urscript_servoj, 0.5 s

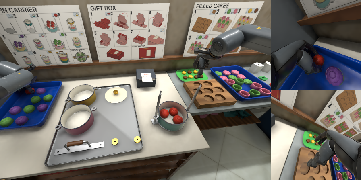R joints 83 93 -84 86 -97 55 -142, 624 -418 151, 0 0 -100, 94 -35 0, 76, tips 17 0 124, 28 93 125, 6 93 124, -13 40 67. L joints 69 59 -86 43 69 -52 75, 722 581 21, 7 -5 -100, -50 -87 1, 26, tips 17 -16 123, 26 -74 125, 6 -44 74, -13 -40 66. Torso joints 572. Base. Head -7 43. Camera 132 -10 511, 72 -9 -69, -12 -99 0
servoj([1.4417, 1.6177, -1.4582, 1.5002, -1.6889, 0.9647, -2.4818]) # right
rq_move(52) # right
set_thumb([0.017, 0.000, 0.124]) # right
set_index([0.028, 0.093, 0.125]) # right
set_middle([0.006, 0.093, 0.124]) # right
set_ring([-0.013, 0.040, 0.067]) # right
servoj([1.2015, 1.0225, -1.4954, 0.7504, 1.2018, -0.9068, 1.3062]) # left
rq_move(186) # left
set_thumb([0.017, -0.016, 0.123]) # left
set_index([0.026, -0.074, 0.125]) # left
set_middle([0.006, -0.044, 0.074]) # left
set_ring([-0.013, -0.040, 0.066]) # left
set_torso([0.572])
set_base([0.000, 0.000, 0.0000])
set_head([-0.1217, 0.7587])

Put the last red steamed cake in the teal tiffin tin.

rq_move(53) # right
set_thumb([0.016, 0.001, 0.124]) # right
set_middle([0.006, 0.093, 0.125]) # right
servoj([1.2498, 1.2469, -1.4642, 1.1386, 1.1626, -0.9639, 1.3098]) # left
rq_move(230) # left
set_thumb([0.017, -0.022, 0.123]) # left
set_index([0.026, -0.070, 0.124]) # left
set_middle([0.006, -0.044, 0.069]) # left
set_ring([-0.013, -0.041, 0.061]) # left
